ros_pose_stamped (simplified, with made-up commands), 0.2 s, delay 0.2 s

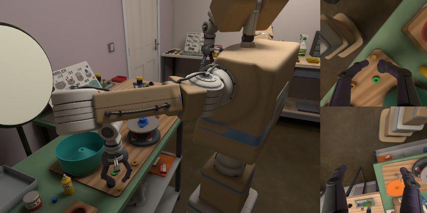R 317 -350 1156, 0 0 -100, 0 100 0, 126, tips 0 -74 146, 0 74 147. L 283 382 913, 0 0 -100, 53 85 0, 23, tips 0 20 146, 0 -19 146. Base. Camera -190 714 1495, 56 -70 -45, -78 -62 -1
right_pose: {position: {x: 0.3169, y: -0.3498, z: 1.1565}, orientation: {x: -0.001, y: -1.000, z: 0.000, w: 0.001}}
right_gripper: {position: 0.1261}
right_thumb: {thumb_x: 0.0000, thumb_y: -0.0744, thumb_z: 0.1461}
right_index: {index_x: 0.0000, index_y: 0.0736, index_z: 0.1467}
left_pose: {position: {x: 0.2832, y: 0.3820, z: 0.9128}, orientation: {x: -0.275, y: -0.961, z: -0.001, w: 0.000}}
left_gripper: {position: 0.0226}
left_thumb: {thumb_x: 0.0000, thumb_y: 0.0201, thumb_z: 0.1459}
left_index: {index_x: 0.0000, index_y: -0.0191, index_z: 0.1464}
base: {forward: 0.0000, left: 0.0000, turn_left: 0.000}

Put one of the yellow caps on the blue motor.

right_pose: {position: {x: 0.3169, y: -0.3497, z: 1.1565}, orientation: {x: -0.001, y: -1.000, z: -0.001, w: 0.001}}
left_pose: {position: {x: 0.2837, y: 0.3827, z: 0.8931}, orientation: {x: -0.275, y: -0.961, z: 0.000, w: 0.000}}
left_gripper: {position: 0.0238}
left_thumb: {thumb_x: 0.0000, thumb_y: 0.0205, thumb_z: 0.1460}
left_index: {index_x: 0.0000, index_y: -0.0195, index_z: 0.1461}
base: {forward: -0.0001, left: 0.0002, turn_left: 0.000}
